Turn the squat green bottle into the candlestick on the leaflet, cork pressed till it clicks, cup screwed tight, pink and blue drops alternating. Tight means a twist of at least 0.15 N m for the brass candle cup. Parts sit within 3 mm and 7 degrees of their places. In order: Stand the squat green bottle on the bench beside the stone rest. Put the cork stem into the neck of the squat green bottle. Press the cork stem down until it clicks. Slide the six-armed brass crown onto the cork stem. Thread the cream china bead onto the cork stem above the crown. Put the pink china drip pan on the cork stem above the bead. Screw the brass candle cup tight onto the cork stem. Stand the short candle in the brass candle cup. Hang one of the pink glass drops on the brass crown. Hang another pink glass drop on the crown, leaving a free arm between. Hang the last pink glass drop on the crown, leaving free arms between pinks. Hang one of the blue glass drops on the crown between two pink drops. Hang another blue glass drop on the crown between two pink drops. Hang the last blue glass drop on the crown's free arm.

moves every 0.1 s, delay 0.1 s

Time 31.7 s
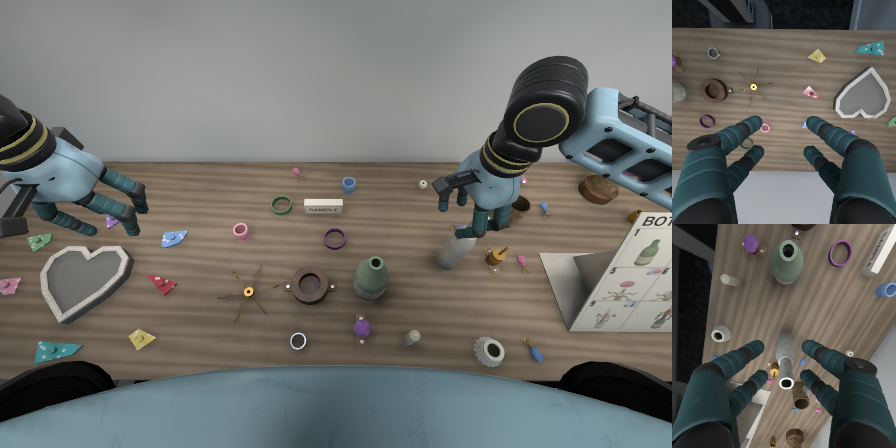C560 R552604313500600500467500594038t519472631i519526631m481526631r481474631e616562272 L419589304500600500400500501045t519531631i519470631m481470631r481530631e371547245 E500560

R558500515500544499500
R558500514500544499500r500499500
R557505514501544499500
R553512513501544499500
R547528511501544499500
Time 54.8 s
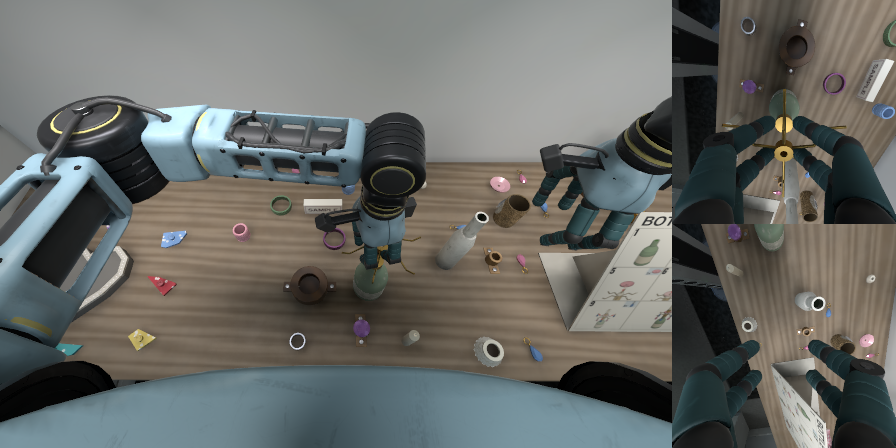C560 R578589302500600500518500598050t519467631i519533631m481533631r481467631e626547244 L515613303501600500478501598017t518516631i519483631m481483631r481517631e438559306 E500560

Lm500508497
L499499498
L498499498r500492498
hold
hold
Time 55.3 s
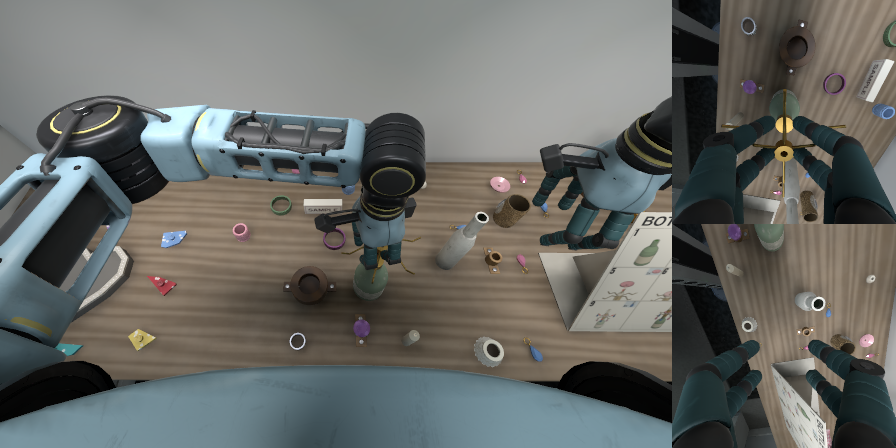C560 R578589302500600500518500598050t519467631i519533631m481533631r481467631e626547244 L514613303501600500478500598017t518516631i519483631m481483631r481517631e437559306 E500560

hold
L498504499501500500500
L498508499501500501500
L498509499m500508498r500491497
L498508499
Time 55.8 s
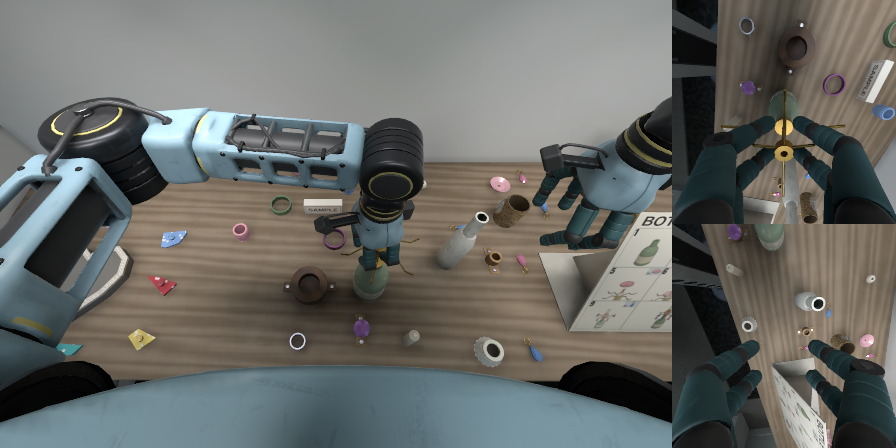C560 R578589302500600500518500598050t519467631i519533631m481533631r481467631e626547244 L514614303500600500478500598017t518516631i519483631m481483631r481517632e437559306 E500560

L499507499
L499506499
L499504499r500491497
hold
hold
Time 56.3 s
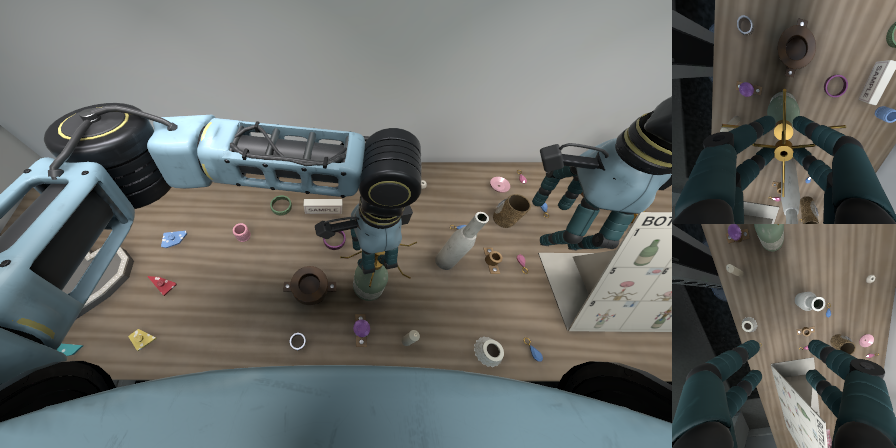C560 R578589302500600500518500598050t519467631i519533631m481533631r481467631e626547244 L514618303500600500478499598017t518516631i519483631m481483631r481517631e438561306 E500560

Lm500509497
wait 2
L499506499
L499513499r500490496
L499518498
L499519499
L499516499m500509496
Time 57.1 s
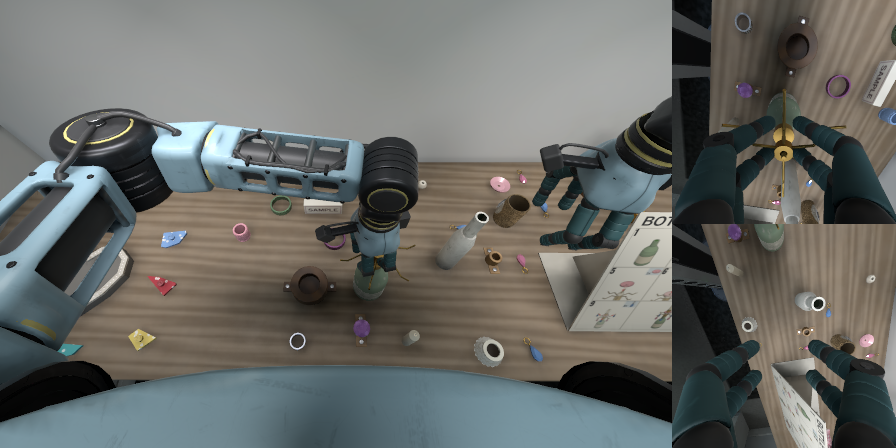C560 R578589302500600500518500598050t519467631i519533631m481533631r481467631e626547244 L514622303500600500478500598017t518516631i519483631m481483631r481517631e438563306 E500560

L499513499
hold
Lt500506500i500494500m500503497r500497497
Lt500509500i500492500m500500498r500501498
Lm500498498r500503498
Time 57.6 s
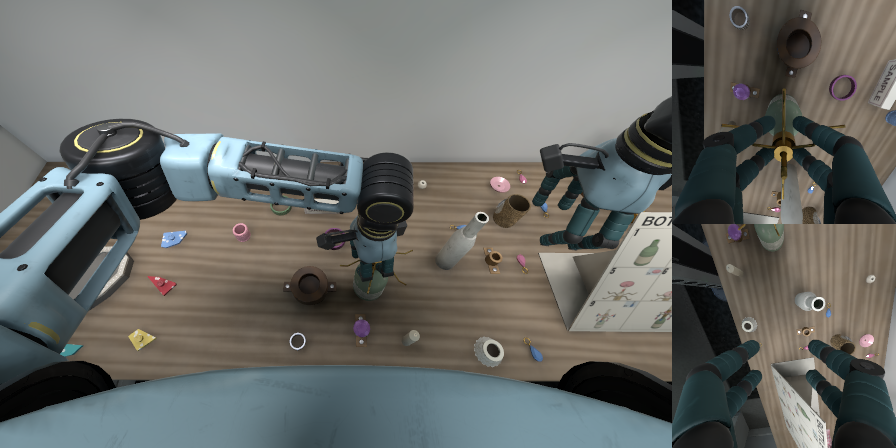C560 R578589302500600500518500598050t519467631i519533631m481533631r481467631e626547244 L514627303500600500478500598019t518517631i519483631m481482631r481517631e438565305 E500560

Lt500504500i500495500m500498499r500503499
Lm500497500r500504500
Lm500495501r500505501
Lm500495502r500505502
L499500499
